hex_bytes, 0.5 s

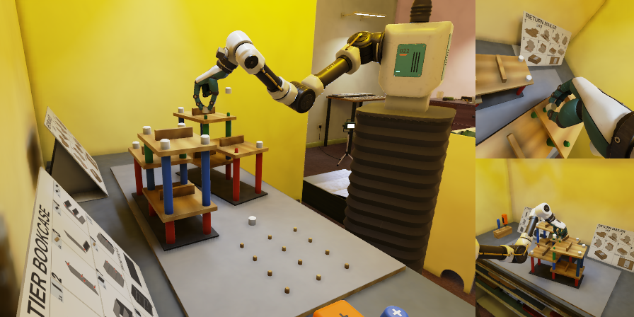R -104 149 1069, -3 100 0, -93 -3 36, 13, tips 15 34 124, 23 61 125, 5 61 125, -10 43 56, -22 42 51. Base. Camera 450, 0 30 96, 100 -1 0

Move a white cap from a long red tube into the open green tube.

80D7F78DA81E7C9810FE7800800800800800800800800800800800800800800800800800800
